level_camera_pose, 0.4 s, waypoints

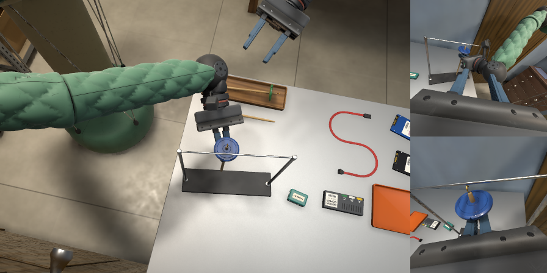R 59 723 221, 20 42 -89, -98 0 -21, 6. L 128 589 435, -57 36 -73, -82 -20 54, 46. Camera 1758, 1 94 35, 100 -1 0
R515681305520542411402500479006 L532647359443536427418480554046

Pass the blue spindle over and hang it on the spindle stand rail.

R514681305520542411402500479000
